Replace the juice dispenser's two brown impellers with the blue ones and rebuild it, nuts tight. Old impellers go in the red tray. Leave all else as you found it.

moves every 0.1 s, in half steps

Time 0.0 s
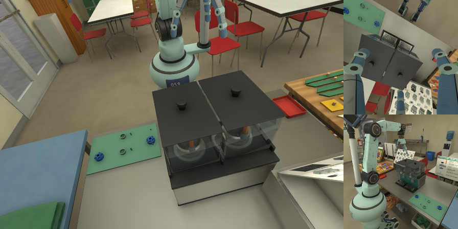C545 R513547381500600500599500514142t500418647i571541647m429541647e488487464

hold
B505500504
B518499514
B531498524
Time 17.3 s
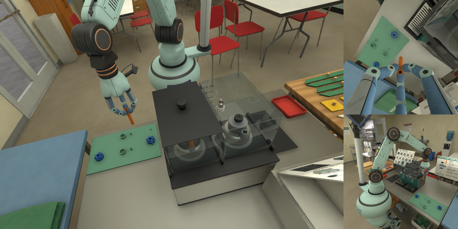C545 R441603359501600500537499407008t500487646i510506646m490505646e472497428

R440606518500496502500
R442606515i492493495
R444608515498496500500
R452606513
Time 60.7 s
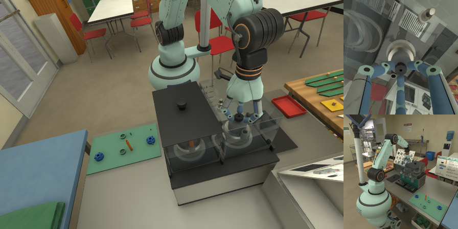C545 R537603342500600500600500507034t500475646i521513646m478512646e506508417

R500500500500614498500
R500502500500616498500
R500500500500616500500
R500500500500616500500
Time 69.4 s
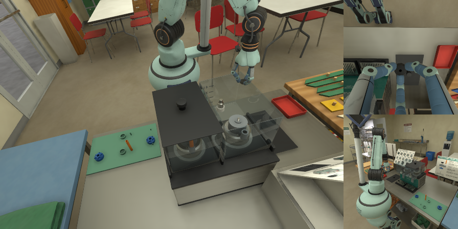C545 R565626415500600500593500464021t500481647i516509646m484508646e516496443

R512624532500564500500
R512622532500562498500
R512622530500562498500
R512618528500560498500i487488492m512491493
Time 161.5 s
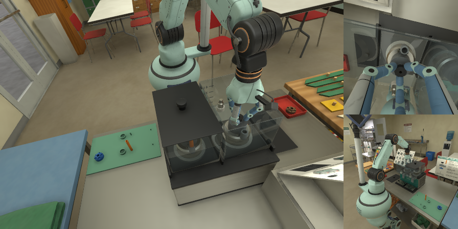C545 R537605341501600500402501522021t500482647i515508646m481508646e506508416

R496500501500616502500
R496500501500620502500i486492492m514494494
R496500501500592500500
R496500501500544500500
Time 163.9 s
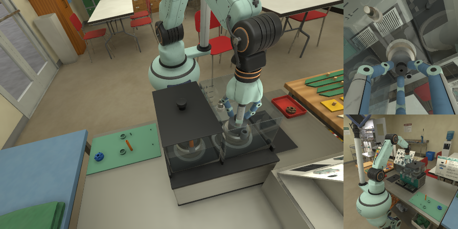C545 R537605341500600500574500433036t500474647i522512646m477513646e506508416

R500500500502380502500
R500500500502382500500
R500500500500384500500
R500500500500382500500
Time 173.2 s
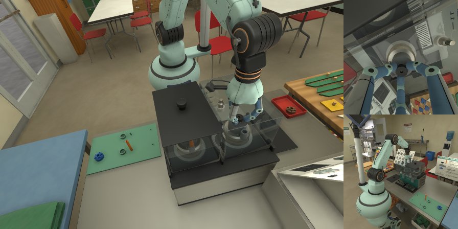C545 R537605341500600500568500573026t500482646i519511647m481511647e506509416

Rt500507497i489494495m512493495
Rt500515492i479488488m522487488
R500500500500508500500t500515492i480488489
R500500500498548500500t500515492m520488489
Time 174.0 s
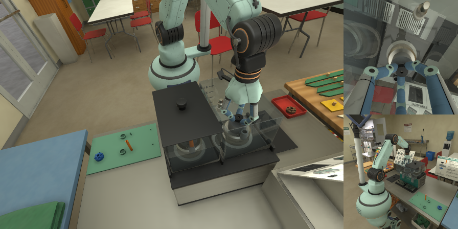C545 R537605342499600500600501492020t500485645i518508645m484510646e506508416

R502498498500612500500
R501498496500602500500
R501498496498588498500i472488483
R499498496498582498500
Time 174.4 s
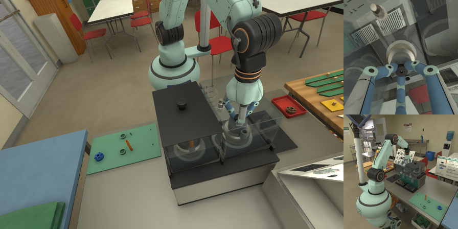C545 R537605342500600500569500428020t500484645i518507645m484510645e506508416

R499498494500580500500
R499498494500580500500
R499498494498580500500i472490483m524483483
R499498494498580500500
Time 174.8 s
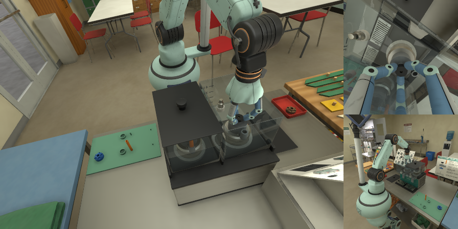C545 R537605342500600500523500403020t500484646i518507645m484509645e506508416

R497498494498580500500
R497498494498580500500
R497498494498580500500
R495498495500580498500
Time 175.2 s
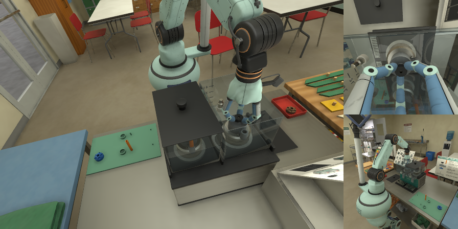C545 R537605342500600500456500410020t500483646i517507645m483509645e506509416

R495498495500580498500
R495498495498580500500
R495498495498580502500i472492484m524483483
R495498497498580500500
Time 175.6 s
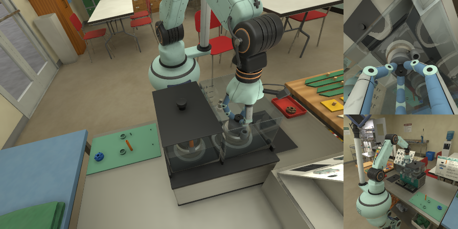C545 R537605342500600500413500451020t500483646i518506645m484510645e506509416

R495498495498578500500
R495498495500558500500i471494484m523480483
R495498495500538500500
R500500498500496500500i469497483m522479483
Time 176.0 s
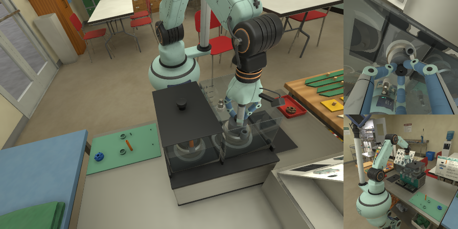C545 R537605342500600501401500484021t500483646i520504645m485510645e506509416

hold
hold
Rt501522488i468497483m522480483
hold
Rt501517491i473496486m519486487
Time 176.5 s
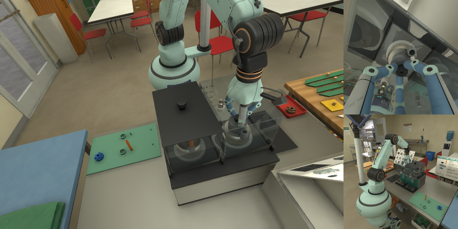C545 R538605342500600501403500477019t500485645i519505645m483507645e506509416

R496500499t500506497i490498496m508494496
R496502499500500500500t500499500i501500500m500501500
Rt500497500i502501500m498502500
R497498496t500496500i503503500m496503500
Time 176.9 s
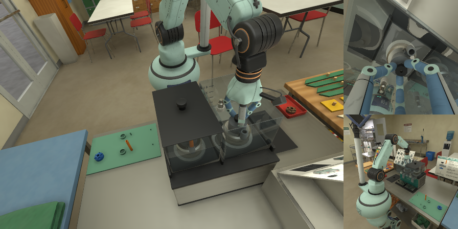C545 R537605342500600500403500477025t500481646i522505646m481508646e506508416

R498480498
R498454500500496500500i501501500
R490428502500484500500m499500500
R476410505500470500500t500498500i499502500m499501500
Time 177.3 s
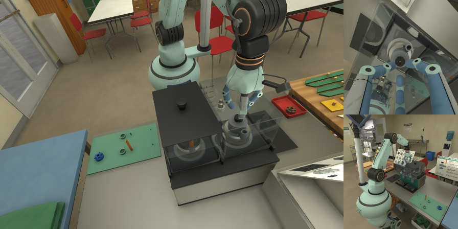C545 R536596342500600500404500472030t500479646i523507646m479510646e505506419

R447408510500464500500t500497501i499504501m499502501
R418420516500464500500t500497501i499504501
R396442520502464502500i500503501m500502501
R386462522502464502500i500502500
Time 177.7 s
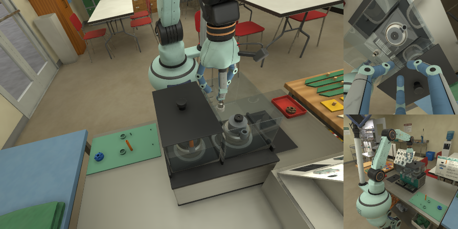C545 R517578346500600500417500444034t500476647i522511647m478512647e496498427

R382474523502464502500t500499500m500501500
R380480523500464502500
R376492524500464502500
R374504524500464502500
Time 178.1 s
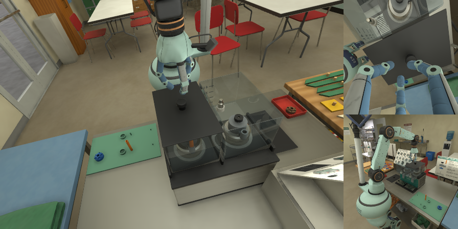C545 R490574351500600500436500424035t500475647i522512646m478513647e488493436

R376516524502464502500
R380524523502464502500
R380534523500464502500
R384542523500464502500
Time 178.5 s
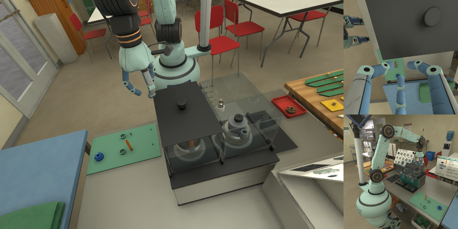C545 R464580356500600500459500409035t500475647i522512646m478513647e482491438

R392560521500464502500
R403580517500464502500
R421596513500464502500
R433608513500464502500
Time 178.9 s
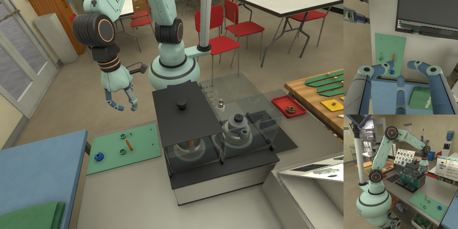C545 R444598360500600500485501401035t500475647i522512646m478513647e475494433

R441612511500464502500
R443614511500464500500
R445616509500464500500
R447616510498464502500
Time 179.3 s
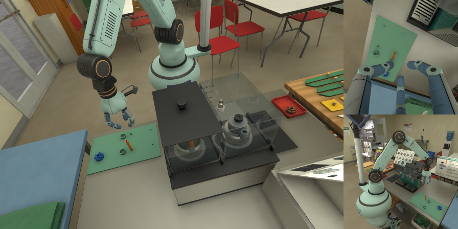C545 R431623363501600501513501401035t500475647i522512646m478513647e466503422

R449616510498464502500
R451616510498464500500
R462606505500466500500
R478592502500472502500
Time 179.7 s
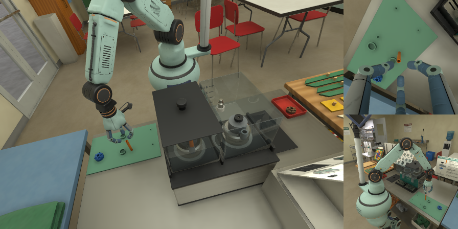C545 R422646365501600501538501407035t500475647i522512646m478513647e455515411

R490572502498482502500
R498552500
R500528500
hold
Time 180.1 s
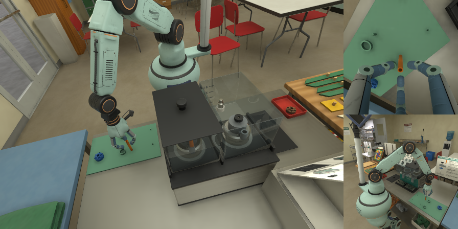C545 R421656365500600500543500410035t500475647i522512646m478513647e452522406

hold
hold
R503500504
R503500507500502500500
hold
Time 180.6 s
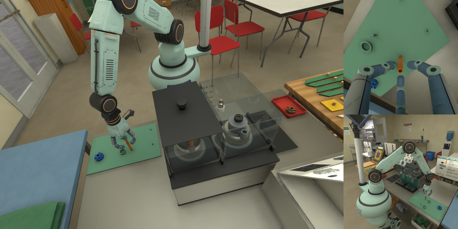C545 R422656366500600500542500409035t500475647i522512646m478513647e452522406

hold
R500500500
hold
Rt500505500i496498500m504498500
hold
Rt500505500i496498500m504497500
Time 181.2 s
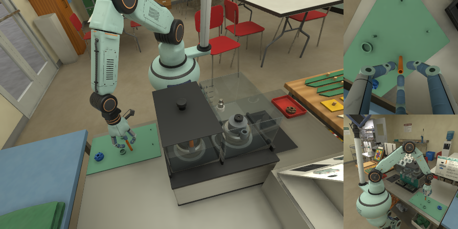C545 R422656366500600500542500409029t500478647i520511646m481511647e452522407

Rt500505500i496498500m504497500
Rt500505500i496498500m504497500
Rt500505500i496498500m505498500
Rt500505500i496498500m505498500
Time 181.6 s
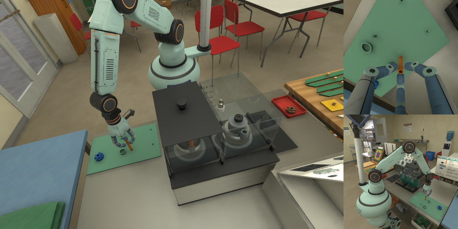C545 R422656366500600500542500409018t500484647i515509647m485508647e452522407

Rt500505500i496498500m505498500
Rt500505500i496498500m505497500
Rt500505500i496497500m505497500
Rt500502499i498498499m503498499
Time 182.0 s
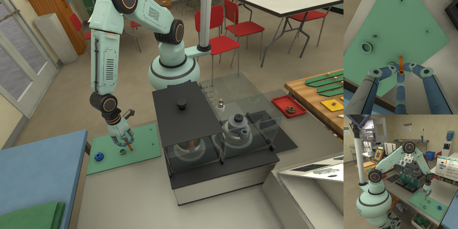C545 R422656366500600500542500409009t500489647i512507647m489506648e452522407

Rt500505497i493496496m507496496
Rt500508495i489494493m510494493
Ri490495494
R500496500t500507496
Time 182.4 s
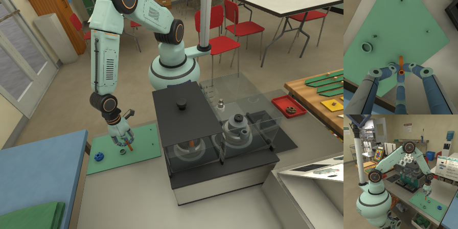C545 R422656366500600500542500409007t500490646i511507646m490506647e452522407

R500478500
R502454500
R510432498500502500500
R519416494
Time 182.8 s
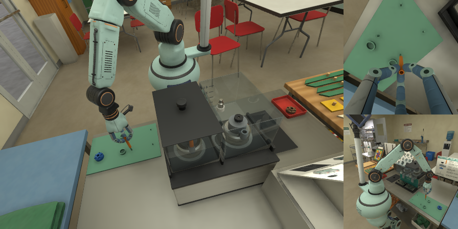C545 R422647366500600500541500409007t500490646i511507646m490506646e455516411

R535402491500504500500
R545396489
R552390486502504500500
R554392483502504498500
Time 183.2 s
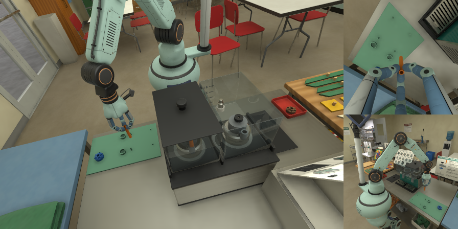C545 R432624363499600500539500408007t500490646i511507646m490506646e465504420

R555392481502504498500
R556392483502504500500
R558392483500504500500
R560396482500504498500
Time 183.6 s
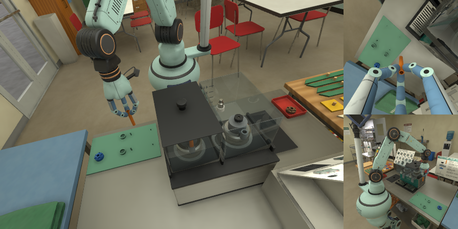C545 R444600359499600500536500407007t500490646i511507646m490506646e474496430

R560396482
R562396482502504500500
R566400481502504500500
R569404478500504498500
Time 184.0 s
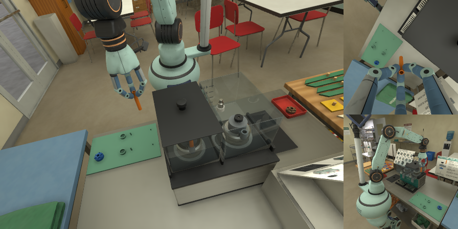C545 R458577355499600500534501406007t500490646i511507646m490506646e480492437

R577410475500504498500
R584420473502504498500
R598438469502504500500
R608460467500504500500
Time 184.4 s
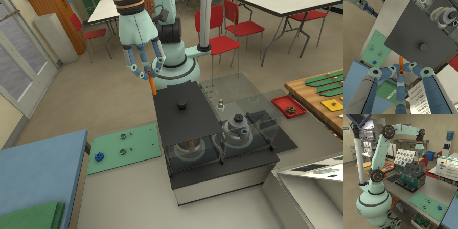C545 R477560350499600501530501405007t500490646i511507646m490506646e484492436

R614478466500504498500
R617492465500504498500i492494495m510496495
R615508463
R615522463500504498500
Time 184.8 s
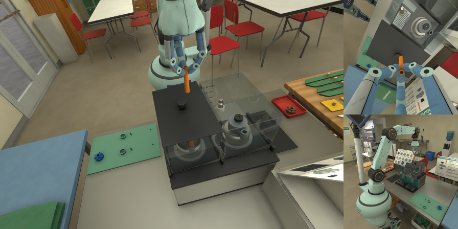C545 R502557342499600500528501404007t500490646i512506646m490506646e491497428

R615532465
R612538466500504498500
R608548467
R600560468498504498500
